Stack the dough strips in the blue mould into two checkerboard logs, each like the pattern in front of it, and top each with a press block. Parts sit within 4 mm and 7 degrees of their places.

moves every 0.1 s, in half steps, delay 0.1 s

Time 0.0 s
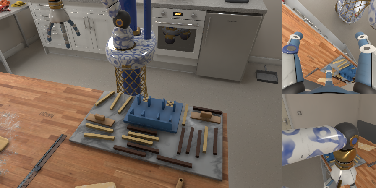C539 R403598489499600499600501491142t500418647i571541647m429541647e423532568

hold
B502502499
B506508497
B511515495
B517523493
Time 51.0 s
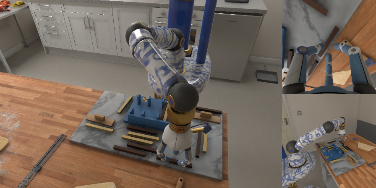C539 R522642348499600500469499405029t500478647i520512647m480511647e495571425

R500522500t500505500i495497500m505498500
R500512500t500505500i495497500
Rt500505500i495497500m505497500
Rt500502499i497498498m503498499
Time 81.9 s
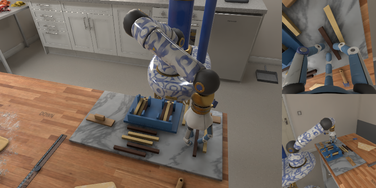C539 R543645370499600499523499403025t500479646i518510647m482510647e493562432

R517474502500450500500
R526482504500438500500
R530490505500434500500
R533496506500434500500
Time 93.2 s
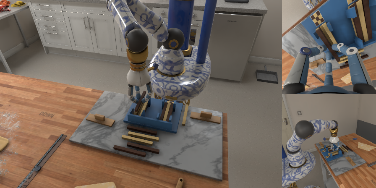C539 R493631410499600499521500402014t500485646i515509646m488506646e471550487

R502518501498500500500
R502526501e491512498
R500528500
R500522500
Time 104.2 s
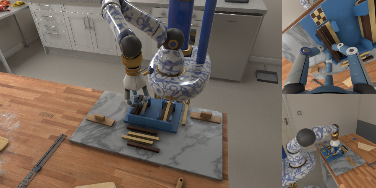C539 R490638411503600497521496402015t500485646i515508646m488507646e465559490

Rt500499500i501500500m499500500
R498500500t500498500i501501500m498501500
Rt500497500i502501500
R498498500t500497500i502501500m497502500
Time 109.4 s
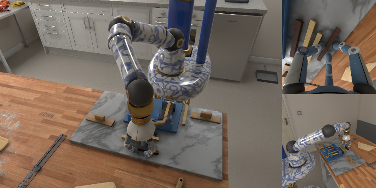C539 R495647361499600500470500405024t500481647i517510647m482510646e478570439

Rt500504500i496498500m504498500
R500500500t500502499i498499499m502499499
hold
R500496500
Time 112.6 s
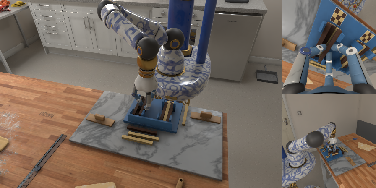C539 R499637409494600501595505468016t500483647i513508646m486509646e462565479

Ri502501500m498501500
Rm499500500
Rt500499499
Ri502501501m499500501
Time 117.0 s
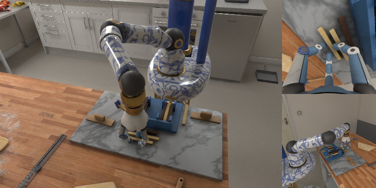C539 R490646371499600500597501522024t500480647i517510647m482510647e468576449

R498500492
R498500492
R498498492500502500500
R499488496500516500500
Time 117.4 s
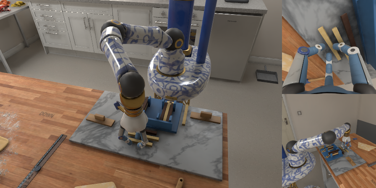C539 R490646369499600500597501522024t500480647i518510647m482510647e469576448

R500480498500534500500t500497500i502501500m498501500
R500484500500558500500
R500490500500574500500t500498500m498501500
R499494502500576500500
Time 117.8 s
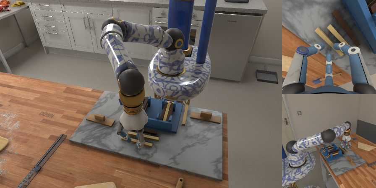C539 R489643368500600500600500490028t500477647i519511647m481511647e470574447

R499494502500574500500
R500494500500572500500
R500494500500572500500
R500494500500572500500
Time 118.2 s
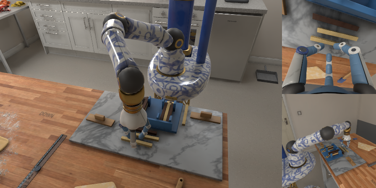C539 R489642369499600500580500440029t500477647i519511647m480511647e472569448

R500494500500572500500
R500494500500572500500
R500494500500572500500
R500494502500574500500
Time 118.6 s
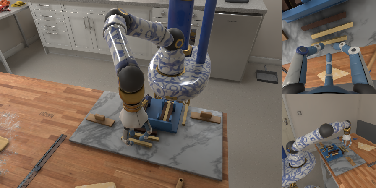C539 R489640369499600500531500405029t500477647i519511647m480511647e475564448

R500494502500576500500
R501494504500576500500
R501496506500570500500
R501496504500544500500
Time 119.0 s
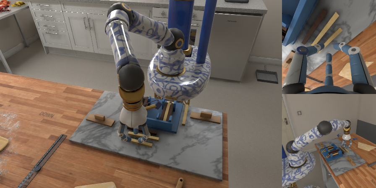C539 R490639369499600500483500401029t500477647i519511647m480511647e477561448

hold
R500500500500502500500
R500500500
R500502500
R500514500500502500500
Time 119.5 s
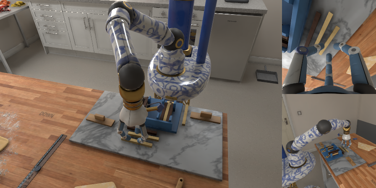C539 R490639369499600500471499404029t500477647i519511647m480511647e478559449

R501526498500506500500
R501528498
R500524500
R498518500
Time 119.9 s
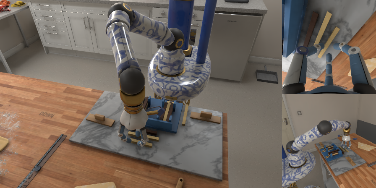C539 R490643369499600500468499405029t500477647i519511647m480511647e478561447

R500516500t500503500i498499500m503498500
R500512500t500506500i496497500m505497500
R500508500
Rt500505500i496497500m505498500
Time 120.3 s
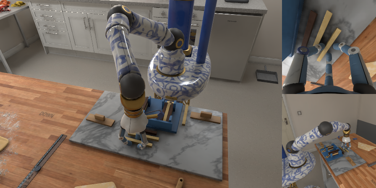C539 R490647369499600500468499405024t500480647i518510647m482510647e477562447

Rt500503499i497499499m503498499
Rm503498498
Ri498499499
R500496500t500503499i498498499m502498499
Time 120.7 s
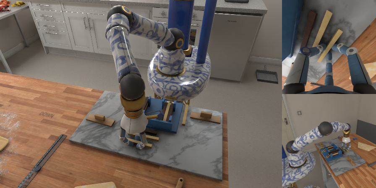C539 R490648369499600500468499405017t500483647i514509646m486508646e477563447

R500474502500498500500
R501450504500490500500i499497499
R502436518500466500500
R505438536500442500500
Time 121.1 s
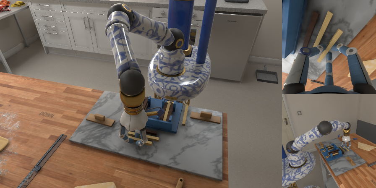C539 R490641370499600499474499403015t500484647i514508646m487508646e478559450

R507452552500430500500i498499499m502498499
R509468562502426500500
R511484569502424500500e473496558
R512494571502424500500
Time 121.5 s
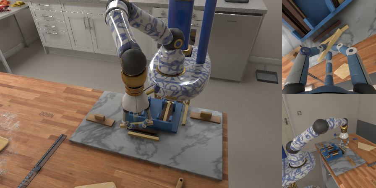C539 R491632379499600499518499402015t500484647i513508646m488508646e475555459

R510498572502424500500
R510500572502426500500
R512500571501426498500
R512500571501426498500
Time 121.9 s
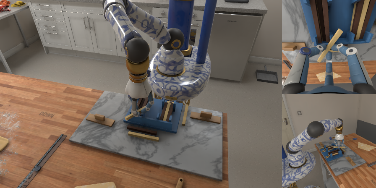C539 R493631394498600499568500426014t500484647i513508646m488508646e470555472

R510500565502436500500e476520553
R508500556502448500500i500498500
R504500532502470500500
hold
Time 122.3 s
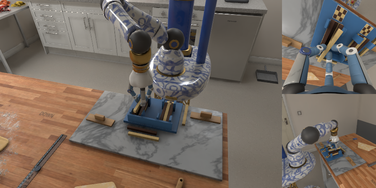C539 R496631408499600499594500466014t500484647i513508646m488508646e465559484

R502500500
hold
R500502500
R500510498502500500500
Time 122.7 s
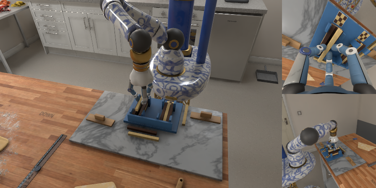C539 R496631410499600499595501470014t500484647i513508646m488508646e465559485

R501520498
R500518498
R500512500
hold
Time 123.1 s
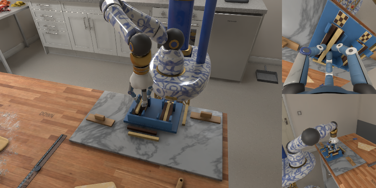C539 R496634409499600500595501470014t500484647i513508646m488508646e464560483

hold
hold
R500500500
R498502500
R500504500502498500500
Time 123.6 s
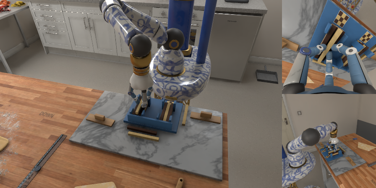C539 R496635409499600500595501470014t500484647i513508646m488508646e464560483

R500506500i499499500
R500504500500500500500t500501499i500500499m499500500
R500498500t500498499i503501500m496501500
Rt500496500i505502501m494503501
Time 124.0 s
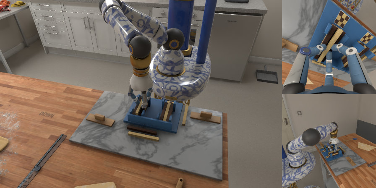C539 R496636409499600501596501471015t500483647i513508646m488508646e464561483

R500498500t500496500i505502501
R500498500
Rt500499500i501501500
hold
hold
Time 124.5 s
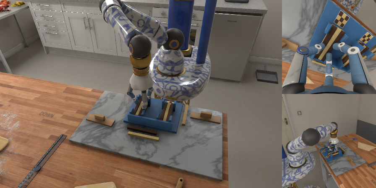C539 R496635409499600501596501471025t500479646i518510647m483510647e464560483

R501484496
R500470485500496500500
R502472458500484500500
R500484428500472500500
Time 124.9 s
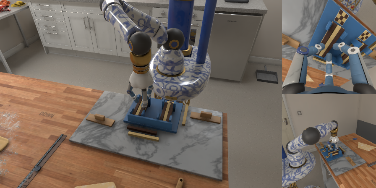C539 R496631407499600501596501473025t500479646i518510646m482510647e465559482

R501496405498462500500e501530413
R501506397498456500500
R501520399498456500500
R502530409496458501500
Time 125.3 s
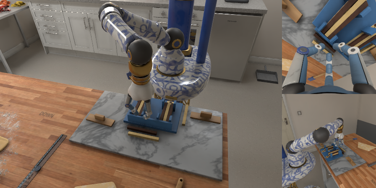C539 R496631387500600501600500501025t500479646i518510646m482510647e466565465

R502538435496466501500
R501542465496476501500
R499528486
R499510496498496500500
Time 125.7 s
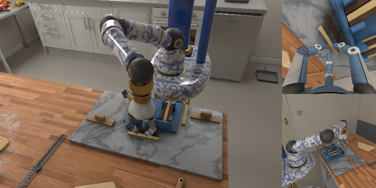C539 R496639375500600500597500523025t500479646i518510646m482510647e468572452

hold
hold
R498514500500502500500
R498530499
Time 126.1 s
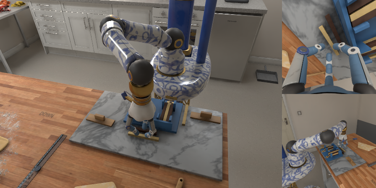C539 R496640375499600499597501524025t500479646i518510646m482510647e468573452

R500530498
R500520500
R500512502
R500508500
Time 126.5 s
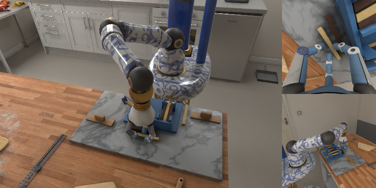C539 R496646375499600500597501523025t500479646i518510646m482510647e467575451

R499502496
R499500494e505494497
R498500492e509488496
R498496492e509486496
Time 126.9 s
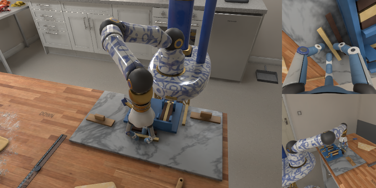C539 R496646374499600500597501523025t500479646i518511647m482510647e468575451

R499484496e508484498
R500472498t500498500i502501500m498501500
R500466502
R501470504
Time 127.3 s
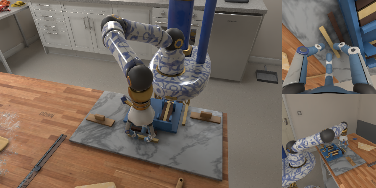C539 R496642373499600500597501523027t500478646i519511646m482511647e469572450

R501482504
R500492502
hold
hold
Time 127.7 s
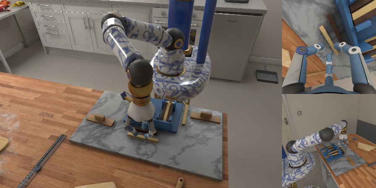C539 R496639374499600500597501523030t500477646i520512647m481511647e470570451

R500516500500502500500
R500530498500504500500
R500530498500504500500
R500522500
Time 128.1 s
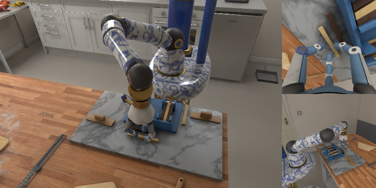C539 R496643374499600500598501521030t500477646i520512647m481511647e469571451

R500518502
R500516500t500503500i498499500m502498500
R500512500t500505500i496498500m504497500
R500508500m504497500
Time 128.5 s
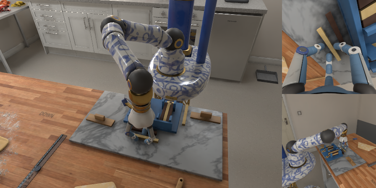C539 R496647374499600500598501521027t500479646i519511647m481511647e469573450

Rt500505500i496497500m505498500
Rt500504500i496497500m504498500
Rt500502499i497498498m503498498
Rm503499498
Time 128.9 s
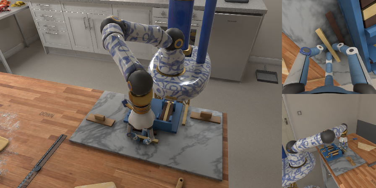C539 R496648374499600500598501521017t500484647i516509647m486508647e469573450

R500496500t500502499i496498498m503499499
R500476500500504500500
R502452501500510500500
R506438509500532498500
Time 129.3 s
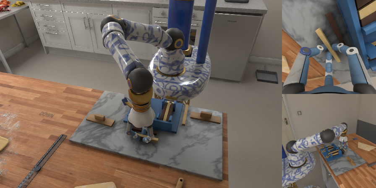C539 R496643374499600500598501517015t500485646i515508646m487507646e470571451

R513434517500556498500
R522448531501570498500
R529468542501572498500
R533484549501574498500e508460539
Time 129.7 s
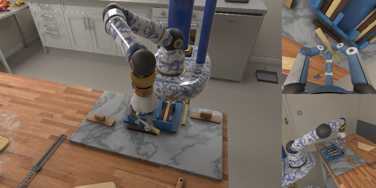C539 R499632379500600499597499478014t500485646i515508646m487507646e472563455

R536494553501574496500m502499499
R536500553501574496500
R538500554503572495500
R538500554503572495500
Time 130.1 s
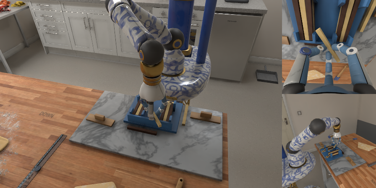C539 R507631390502600498572497430014t500485646i515508646m487506646e474553464

R536500553503572495500m502500499
R533500549503564497500
R529500542503552497500e524468529
R517500525501530498500m502501500
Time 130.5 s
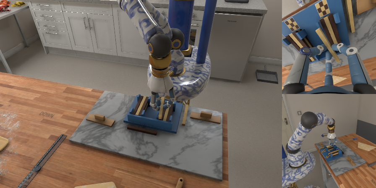C539 R515631400503600498531497405014t500485646i515508646m488506646e481543472

R506498509i497498499
hold
R500500500
R500502500m502500499
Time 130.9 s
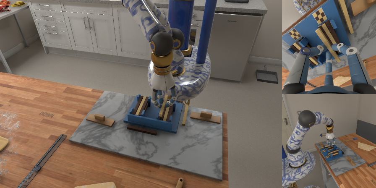C539 R516631402504600497522497403014t500485646i515508646m488506646e483541474

R502508500
R502516500501500498500
R500526502
R499530502
